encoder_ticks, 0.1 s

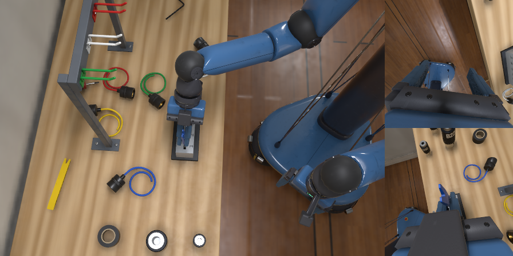R joints 29 14 86 30 -82 -59, 580 -369 990, 50 29 -82, 51 -86 1, 9. L joints -30 23 87 2 -103 -151, 521 -42 1023, 8 -8 -99, -2 -100 8, 94. Torso joints 831. Camera 814 -153 1964, -27 -21 -94, -62 78 0
2380,2210,3028,2387,1119,1375,9,1712,2306,3035,2069,874,329,94,831

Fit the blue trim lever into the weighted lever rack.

2379,2233,2988,2399,1102,1325,0,1712,2305,3036,2069,873,329,94,831
